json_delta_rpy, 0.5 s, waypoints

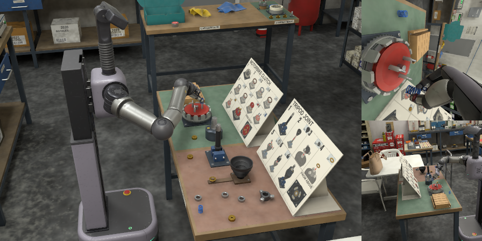R 486 -17 128, 70 1 -71, -2 100 -1, 6, tips 12 25 105, 13 50 106, 6 37 56, -8 35 50. Base. Camera 97 -1825 1123, 13 85 -52, 99 -17 -2

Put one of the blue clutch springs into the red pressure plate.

{"arm": {"position": {"x": 12.3, "y": 35.6, "z": 0.6}, "rotation": {"roll": 0.3, "pitch": -0.5, "yaw": -1.3}, "grip": 0.00, "thumb": {"thumb_x": 0.8, "thumb_y": 8.2, "thumb_z": -1.9}, "index": {"index_x": 0.9, "index_y": -7.5, "index_z": -1.8}, "middle": {"middle_x": 0.0, "middle_y": -0.1, "middle_z": -0.2}, "ring": {"ring_x": 0.0, "ring_y": 0.0, "ring_z": -0.1}}, "base": {"forward": 0.0, "left": 0.1, "turn_left": 0.0}}
